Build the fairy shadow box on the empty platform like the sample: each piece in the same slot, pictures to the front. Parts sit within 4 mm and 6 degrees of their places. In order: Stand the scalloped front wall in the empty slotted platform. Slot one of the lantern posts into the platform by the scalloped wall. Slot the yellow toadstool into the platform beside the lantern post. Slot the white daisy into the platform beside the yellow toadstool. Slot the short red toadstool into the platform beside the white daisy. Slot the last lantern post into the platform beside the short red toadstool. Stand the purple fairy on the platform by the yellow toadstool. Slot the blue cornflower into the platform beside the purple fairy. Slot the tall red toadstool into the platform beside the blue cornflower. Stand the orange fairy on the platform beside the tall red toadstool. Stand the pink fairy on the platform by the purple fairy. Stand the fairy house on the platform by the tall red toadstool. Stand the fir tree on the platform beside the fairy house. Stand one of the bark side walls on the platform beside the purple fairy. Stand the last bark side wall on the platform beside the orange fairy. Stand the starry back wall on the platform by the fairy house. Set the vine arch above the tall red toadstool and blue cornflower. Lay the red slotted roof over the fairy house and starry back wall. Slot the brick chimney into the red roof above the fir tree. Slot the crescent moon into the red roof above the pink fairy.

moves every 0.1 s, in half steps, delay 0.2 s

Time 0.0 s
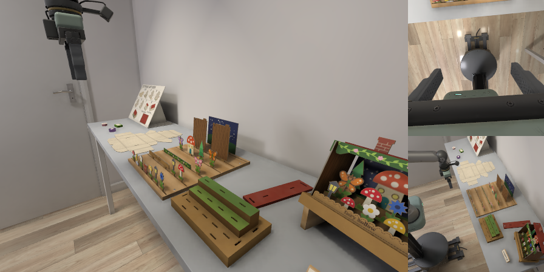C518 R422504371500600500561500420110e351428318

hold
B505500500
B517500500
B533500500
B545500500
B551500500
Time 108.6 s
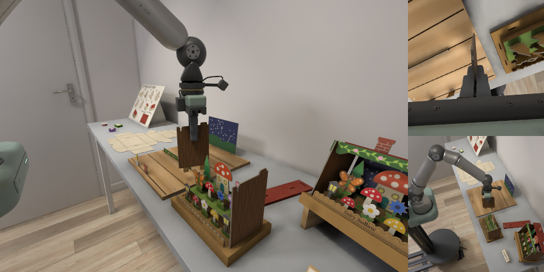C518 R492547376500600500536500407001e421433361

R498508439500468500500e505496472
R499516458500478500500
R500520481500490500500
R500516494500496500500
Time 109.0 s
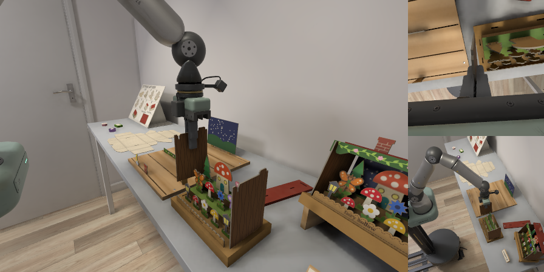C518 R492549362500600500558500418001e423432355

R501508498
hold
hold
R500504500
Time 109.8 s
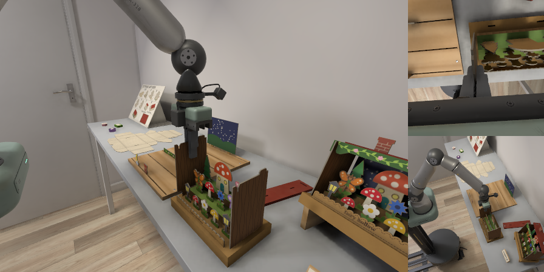C518 R492553360500600500560500420001e425434355

R500516500
R500514500
R500510500
hold
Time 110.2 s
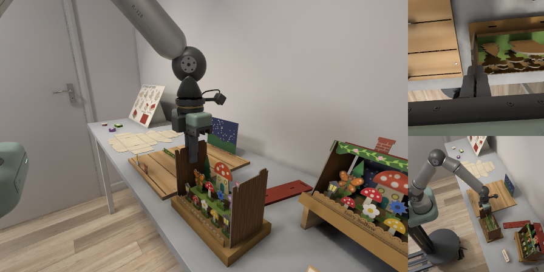C518 R492556360500600500560500420001e427435355

hold
R500500500500500500510
R500500500500500500506
R500496500
R500476500
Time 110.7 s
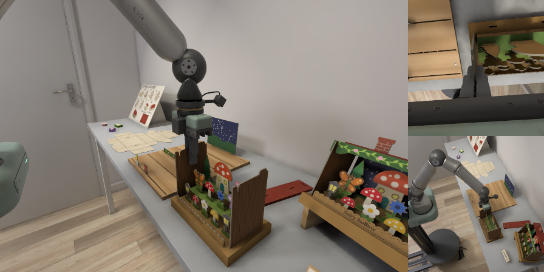C518 R492557360500600500560500420011e427436355

R500450500
R500424500
R501414504500502500500
R506434529500514500500
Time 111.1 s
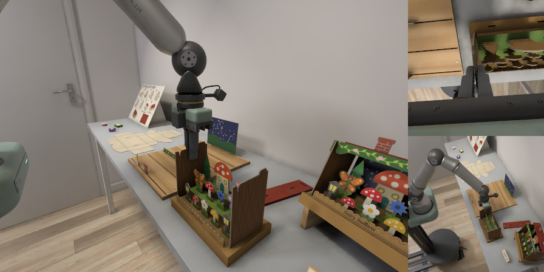C518 R492549360500600500560500420005e421431354

R509464557500528500540
R513488571500534500540
R515498572502534501540
R515500572502534501513
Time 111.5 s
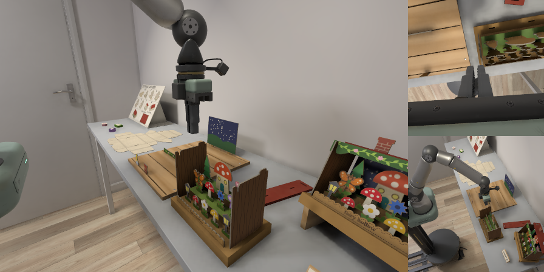C518 R494537369500600501548500412025e418430358

R513502573502536501500
R513502573502536501500
R515500572501536498500
R513500571501534498500
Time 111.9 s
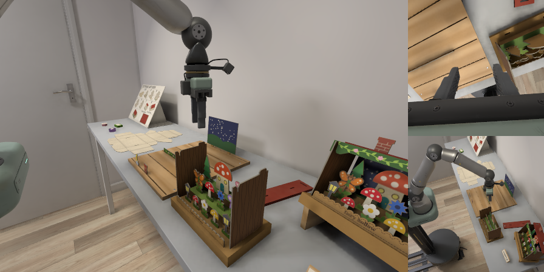C518 R496537385500600502522502403054e420435366

R513500573502534501500
R515500572502536501500
R513502573503536499500
R513500571503534499500
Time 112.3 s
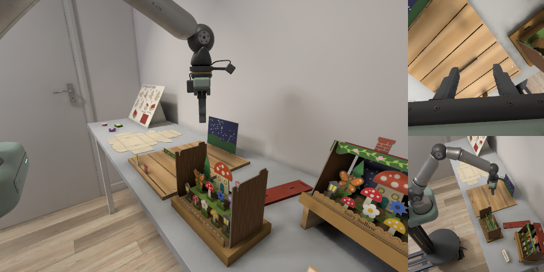C518 R500537401501600502495502400054e422441376

R515500572502534501500
R513502571502536501500
R513502571501536498500
R513500571501536498500
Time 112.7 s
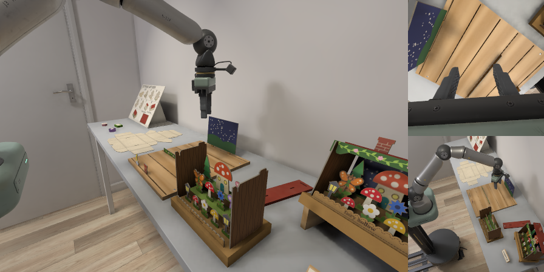C518 R503537418501600503468503405054e423449384

R513500573502536501500
R515500574502534501500
R515500572503534499500
R515502572503536499500
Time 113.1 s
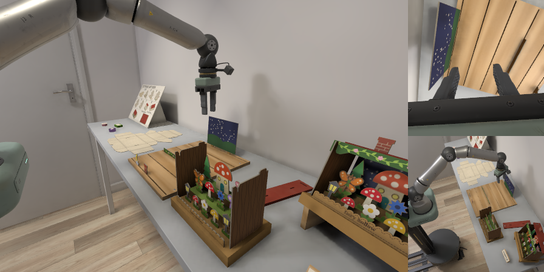C518 R506537434502600503443504418054e426460392

R514508567503534499500
R511536552500526500500
R506562533500516500500
R503572518503508499500
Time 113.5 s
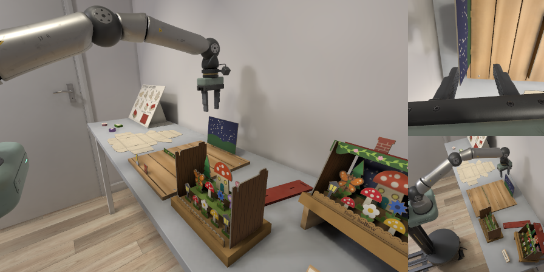C518 R509539449504600503424505435054e432477397

R500564506
R500548500
R503534499500500500500
R500518500
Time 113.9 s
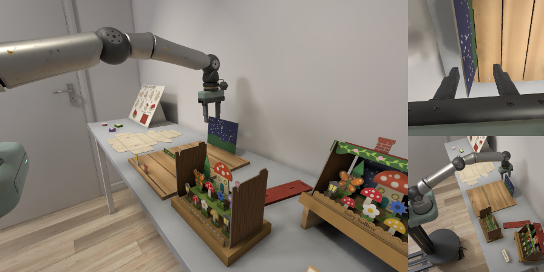C518 R509553452504600503421505439054e433483399

hold
hold
hold
R497500503
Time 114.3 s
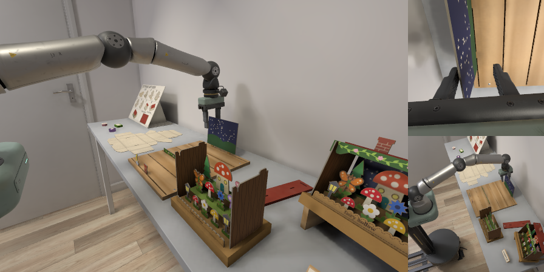C518 R509556452504600503421505440054e433484400

R493500508500500500460
R494500506500500500460
R497500503500500500467
hold
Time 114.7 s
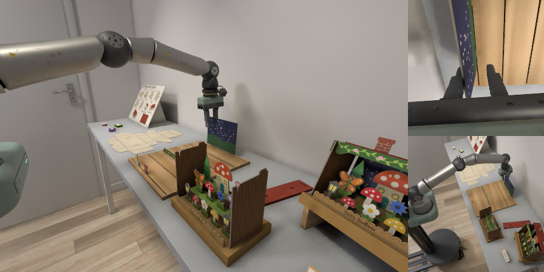C518 R508557453504600503420505440014e433484400

R500500500
hold
R500498500
R501478498
R500458492
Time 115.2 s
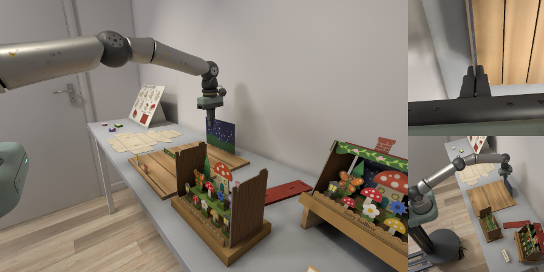C518 R508556454504600503420505440001e432484400

R501460456
R501474418497500501500e476420484
R501482398e476420476
R502492394e484432472
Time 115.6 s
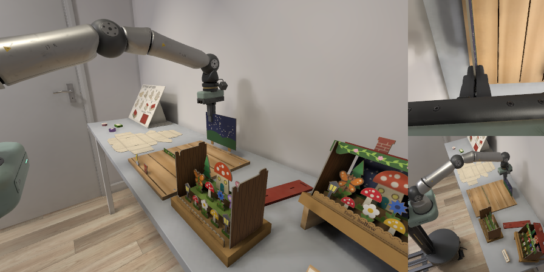C518 R508549444504600503420505440001e430472398

R503496390497500501500
R501496391
R501496391499500504500
R503496392
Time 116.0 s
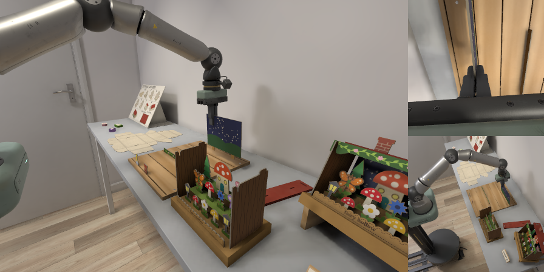C518 R509547420503600502421504439001e427458390

R503498392497500501500
R500496393
R502496394497500501500
R503496392
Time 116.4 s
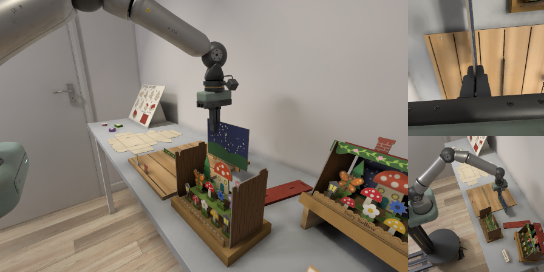C518 R509547396502600502420502439001e427449381

R503496392
R501496396499500502500
R502502408
R502508427497500501500
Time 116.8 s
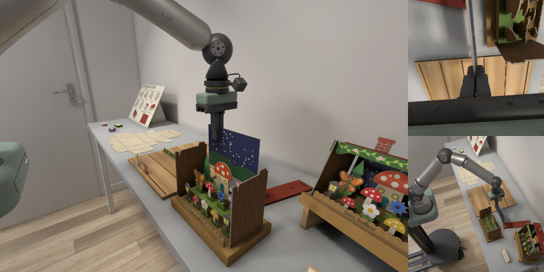C518 R509546372501600501421501439001e429444370

R501516456
R502522482
R500516494
R501506498
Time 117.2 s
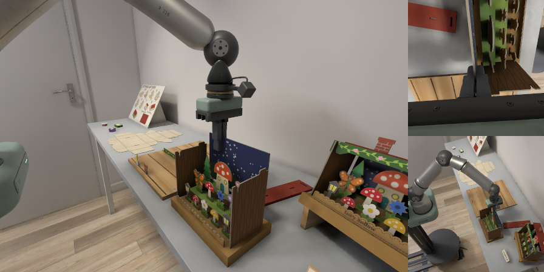C518 R510549361500600500421500439001e432445367

hold
R499500502
hold
hold
R500504500500502500500
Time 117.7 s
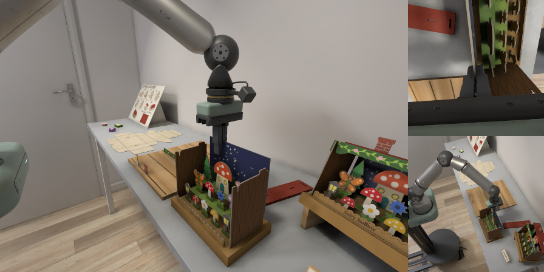C518 R510550361500600500421500439001e432445367

R498508499
R498510499
R500512500
R500516500
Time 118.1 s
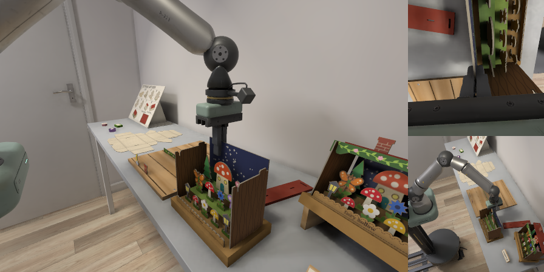C518 R509551361500600500420500440001e433446367

R500518500
R500514500
R500508500
R500504500
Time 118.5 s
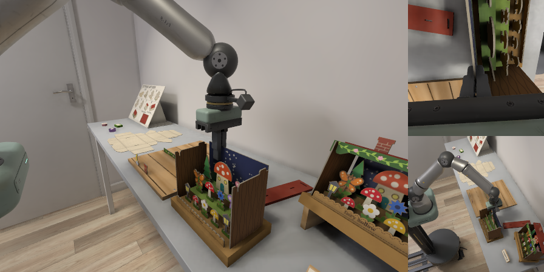C518 R510555360500600500420500440001e434447367

hold
hold
R500502500500500500510
R500502500500500500506
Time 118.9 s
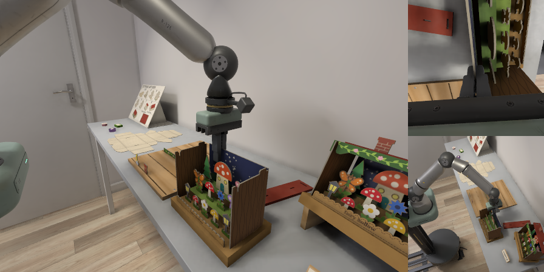C518 R510555360500600500420500440001e434447367

R500488500
R500464500
R500440500
R499420502
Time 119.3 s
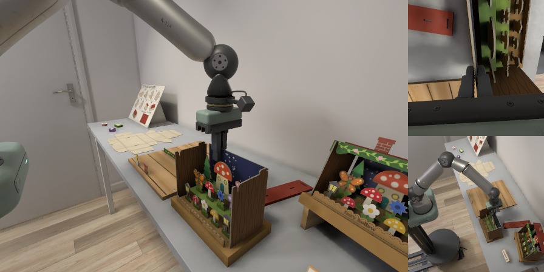C518 R510552360500600500420500440005e433446367

R488432519
R469472551
R455506576500500500517
R451524583
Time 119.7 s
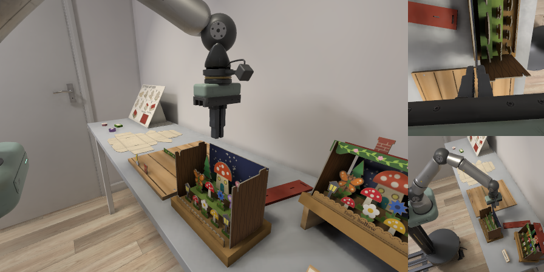C518 R506539366500600500420500440005e426439367

R451530581
R451530581e472504542
R452534579
R454544574
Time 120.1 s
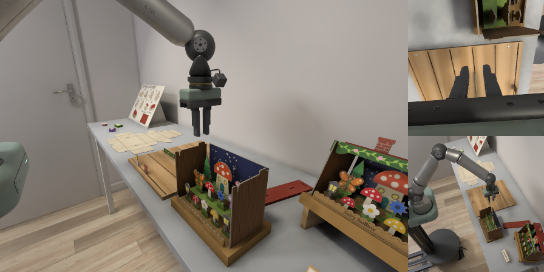C518 R495545384500600500420500440022e419439376

R458554566
R462564561
R471574552500498500500
R478582537
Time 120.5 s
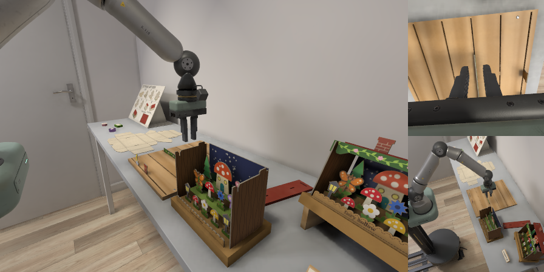C518 R486557400500600500420500440022e416443384

R487580521
R493570510
R497556503
R499538502
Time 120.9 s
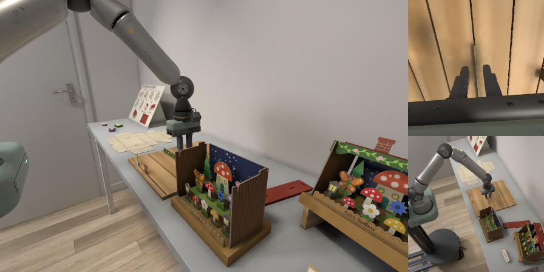C518 R482574405500600500421500439022e420452390

R500522500
hold
hold
hold
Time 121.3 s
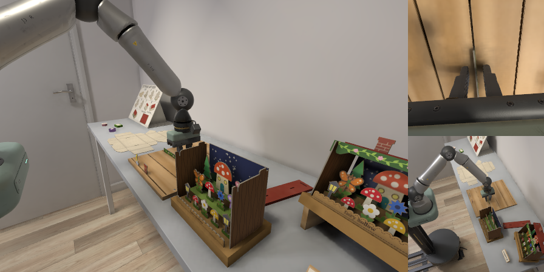C518 R482580406500600500421500439022e422455392

hold
R500500500500500500478
hold
hold
hold
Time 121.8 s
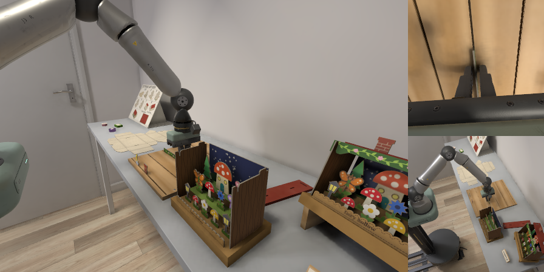C518 R482580406500600500421500439001e422455391

R500496500
R500480500
R501458498
R502432494
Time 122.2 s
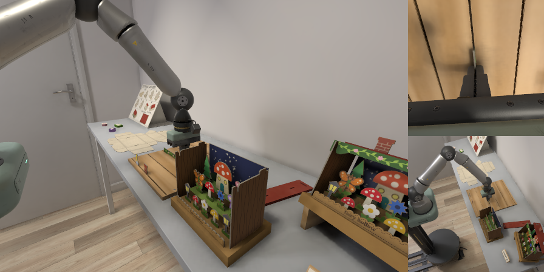C518 R482578406500600500420500439001e422454391

R506412487
R507404477
R511406466
R518416451
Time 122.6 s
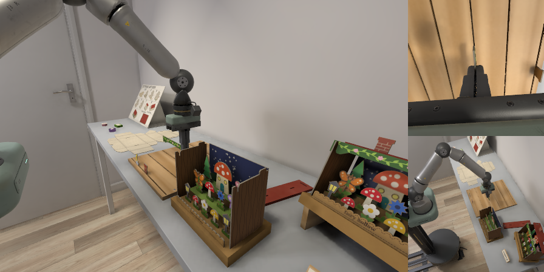C518 R483560402500600500421501439001e415444386

R522426436
R524438424
R526450416
R530464413
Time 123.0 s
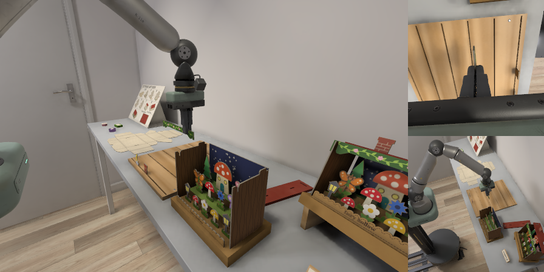C518 R488543389500600500421501439001e413435376

R531474407
R532484405
R532490405
R533494403
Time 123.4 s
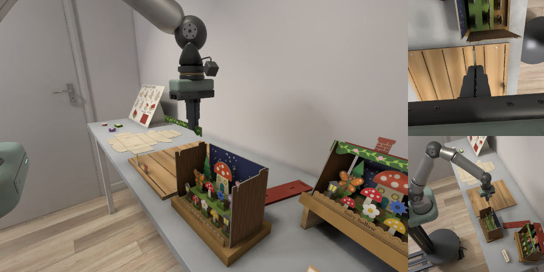C518 R494537368500600500421500439001e416433367

R531496403
R531498403e534512473
R533498403
R532498405
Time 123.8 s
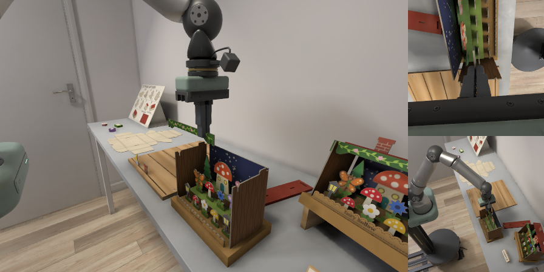C518 R502536346500600500421500439001e423434359

R529498408500502500500
R524510424
R520522443
R510526468
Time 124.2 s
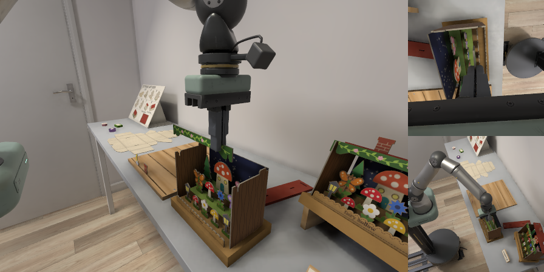C518 R508536327500600501420500440001e431438352

R504522489498500499500
R501516498
hold
R500502500
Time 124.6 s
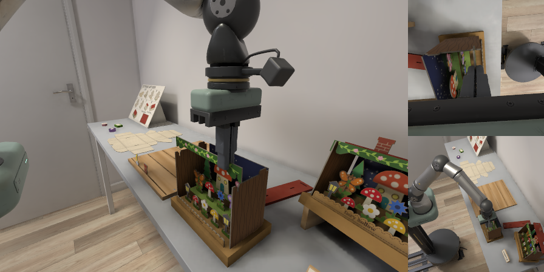C518 R509541322500600500420500440001e434441350

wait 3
R500502500
R500506500
R500512500
R500518500
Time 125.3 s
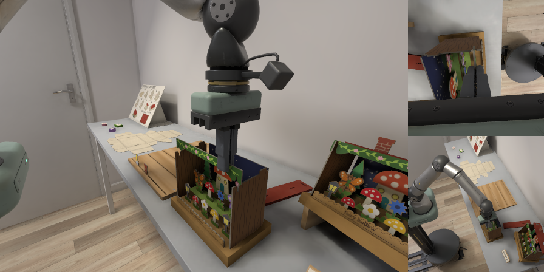C518 R509542322500600500420500440001e434441350

R500520500
R499518502
R499516502
R500512500
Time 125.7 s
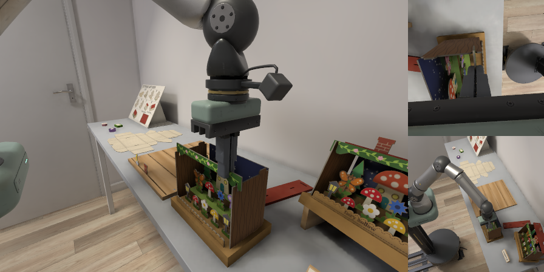C518 R509546322500600500420500440001e436442350

R501510498
R501508498
R500506500
hold
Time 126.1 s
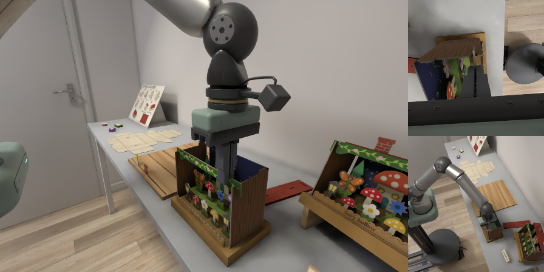C518 R509548322500600500420500440001e437443350

hold
hold
R501500498498500499512
hold
hold
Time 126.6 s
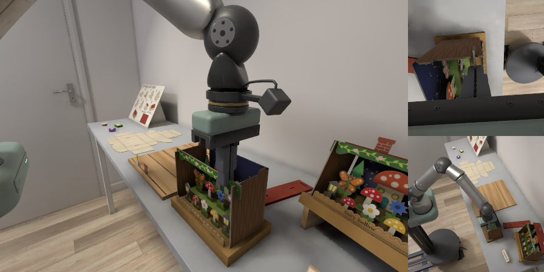C518 R509549322499600500420500440001e437444350

hold
R501488503500498500500
R503464503500496500500
R511456512500488500500
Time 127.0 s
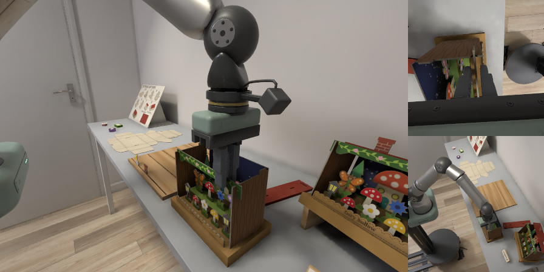C518 R509548322499600500420499440013e437443350

R525468527500474500500
R534486538500466500540
R534498538500464500540
R534502538500464500540
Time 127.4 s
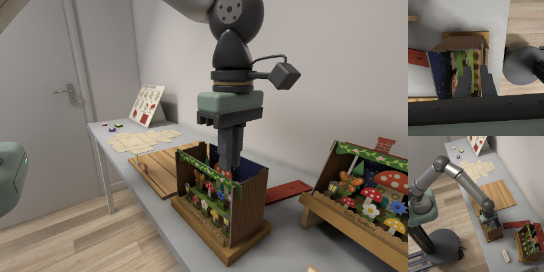C518 R513541327500600500430499429014e436443350

R537504537500462500522
R537504537503462499500
R534504538503464499500
R534504538500464500500
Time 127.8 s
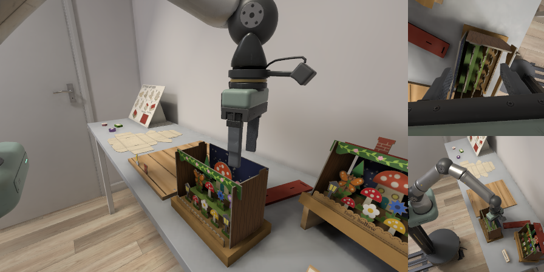C518 R521541335500600500453499412076e440447351

R536504539500462500500
R536506539500464500500
R534510538500464500500
R534516538501464498500
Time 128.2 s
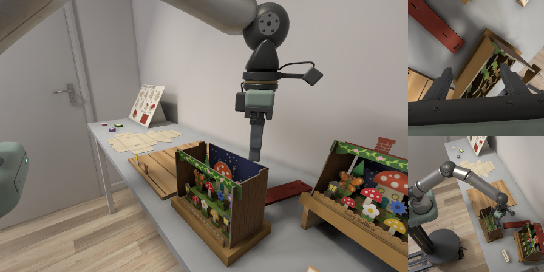C518 R529542344500600500480500402076e445454352

R535520536501464498500
R534526538500462500500
R535538541500462500500
R535554536500466500500
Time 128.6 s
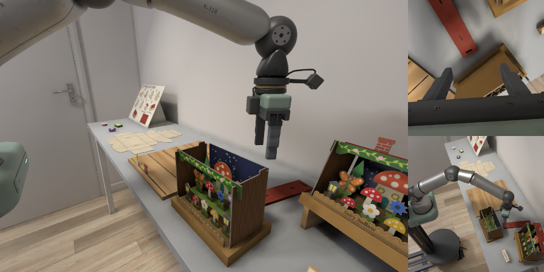C518 R537546352500600500508500400076e451463352

R532574533501468498500
R523582526501474498500
R514578517500484500500
R508564507
